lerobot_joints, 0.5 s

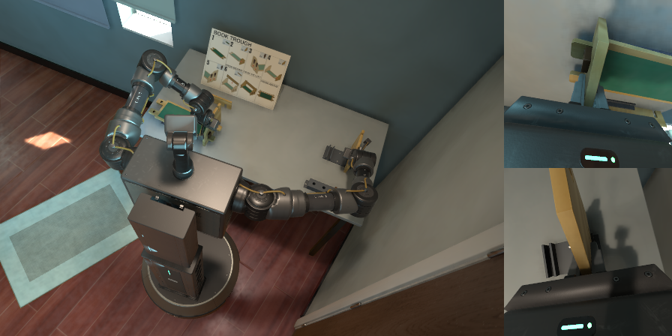R joints 81 70 -101 78 -35 -6 101, 613 -606 65, 59 -4 -81, -7 -100 0, 12. L joints 98 11 -116 115 -65 -24 4, 501 81 71, 36 -7 -93, 12 99 -3, 12. Torso joints 718. Base. Camera -431 -277 1569, 47 6 -88, 32 -94 10
{"right_j1.pos": 81.4, "right_j2.pos": 70.0, "right_j3.pos": -101.1, "right_j4.pos": 78.2, "right_j5.pos": -35.4, "right_j6.pos": -6.4, "right_j7.pos": 100.7, "right_grip.pos": 11, "left_j1.pos": 97.9, "left_j2.pos": 11.2, "left_j3.pos": -115.6, "left_j4.pos": 114.7, "left_j5.pos": -64.9, "left_j6.pos": -24.0, "left_j7.pos": 4.4, "left_grip.pos": 11, "t1.pos": 718.1, "forward.pos": 0.0, "left.pos": 0.0, "turn_left.pos": 0.0}

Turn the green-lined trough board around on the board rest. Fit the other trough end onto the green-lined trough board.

{"right_j1.pos": 84.2, "right_j2.pos": 72.2, "right_j3.pos": -100.3, "right_j4.pos": 81.4, "right_j5.pos": -38.6, "right_j6.pos": -5.8, "right_j7.pos": 98.2, "right_grip.pos": 0, "left_j1.pos": 100.9, "left_j2.pos": 4.9, "left_j3.pos": -117.1, "left_j4.pos": 113.2, "left_j5.pos": -70.9, "left_j6.pos": -19.9, "left_j7.pos": 13.7, "left_grip.pos": 0, "t1.pos": 719.3, "forward.pos": 0.0, "left.pos": 0.0, "turn_left.pos": 0.0}
